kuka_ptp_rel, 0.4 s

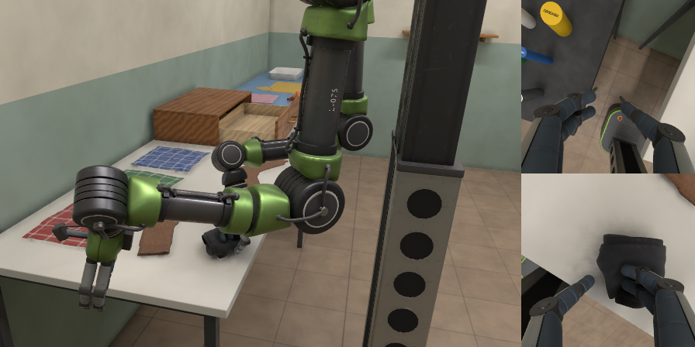R joints -34 -12 101 27 -96 76, 312 -39 39, 16 -13 -98, 74 -64 21, 37, tips 0 -28 146, 12 27 147, -12 26 147. L joints 36 -3 108 43 -106 77, 433 373 150, 20 6 -98, 26 -97 0, 34, tips 0 26 145, 12 -25 147, -12 -25 147. Torso joints 751. Base. Camera 21 938 642, 20 -91 -37, -97 -23 3

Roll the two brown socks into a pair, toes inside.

R: PTP_REL {A1 -0.82, A2 -0.21, A3 2.85, A4 -0.35, A5 1.14, A6 7.92}
R: GRIP(40.6)
R: SET_index({index_x 0.0, index_y 1.0, index_z 0.0})
R: SET_middle({middle_x 0.0, middle_y 1.2, middle_z -0.1})
L: PTP_REL {A1 -0.03, A2 0.04, A3 -0.06, A4 -0.01, A5 0.02, A6 0.02}
L: GRIP(34.0)
